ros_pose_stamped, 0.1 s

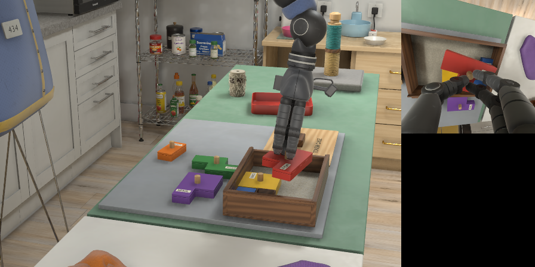R 846 -195 142, -13 -16 -98, -3 -98 17, 0, tips 0 -9 176, 15 19 178, -15 5 176. Camera 889 -1516 643, -16 93 -34, 98 17 0
pose: {position: {x: 0.8462, y: -0.1951, z: 0.1423}, orientation: {x: 0.994, y: -0.022, z: -0.065, w: 0.084}}
gripper: {position: 0.0000}
thumb: {thumb_x: 0.0000, thumb_y: -0.0092, thumb_z: 0.1759}
index: {index_x: 0.0152, index_y: 0.0187, index_z: 0.1779}
middle: {middle_x: -0.0152, middle_y: 0.0054, middle_z: 0.1760}

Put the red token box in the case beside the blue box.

pose: {position: {x: 0.8661, y: -0.2273, z: 0.1393}, orientation: {x: 0.991, y: 0.081, z: -0.053, w: 0.094}}
gripper: {position: 0.0006}
thumb: {thumb_x: 0.0000, thumb_y: -0.0032, thumb_z: 0.1731}
index: {index_x: 0.0152, index_y: 0.0117, index_z: 0.1759}
middle: {middle_x: -0.0152, middle_y: 0.0044, middle_z: 0.1762}
